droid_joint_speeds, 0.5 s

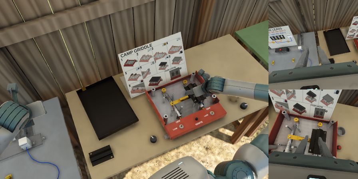R joints 106 79 -114 124 -117 59 52, 581 -434 137, 53 3 -85, 5 -100 0, 44. L joints 149 58 -113 115 -80 83 54, 565 337 488, 58 1 -82, 1 -100 0, 38. Torso joints 736. Base. Camera -3 124 1239, 54 -19 -82, -40 -92 -5

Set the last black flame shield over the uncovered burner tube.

[0.01, -0.29, -0.03, 0.23, -0.01, -0.11, -0.02, 0.66, 0.01, -0.01, 0.00, -0.01, 0.01, 0.01, -0.01, 0.70, -0.005, 0.000, 0.000, 0.000]
